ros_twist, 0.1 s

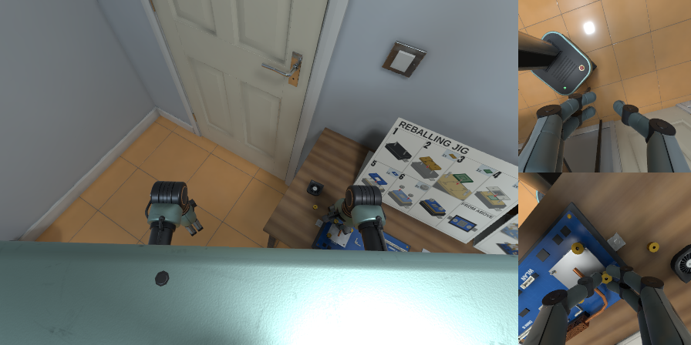R 330 -261 48, 0 0 -100, 93 36 -1, 5, tips 0 -12 145, 12 10 146, -12 9 146. L 306 231 82, -3 3 -100, 77 64 -1, 24, tips 0 21 145, 12 -20 147, -12 -20 146. Base. Camera 113 1 872, 44 1 -90, 3 -100 0

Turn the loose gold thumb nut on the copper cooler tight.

right_twist: {linear: {x: 0.003, y: 0.005, z: 0.000}, angular: {x: 0.00, y: -0.01, z: -2.11}}
right_gripper: {position: 0.000}
right_thumb: {thumb_x: 0.000, thumb_y: 0.000, thumb_z: 0.000}
right_index: {index_x: 0.000, index_y: 0.000, index_z: 0.000}
right_middle: {middle_x: 0.000, middle_y: 0.000, middle_z: 0.000}
left_twist: {linear: {x: 0.000, y: 0.000, z: 0.000}, angular: {x: 0.00, y: 0.00, z: 0.00}}
left_gripper: {position: 0.024}
left_thumb: {thumb_x: 0.000, thumb_y: 0.000, thumb_z: 0.000}
left_index: {index_x: 0.000, index_y: 0.000, index_z: 0.000}
left_middle: {middle_x: 0.000, middle_y: 0.000, middle_z: 0.000}
cmd_vel: {linear: {x: 0.000, y: 0.000}, angular: {z: 0.00}}
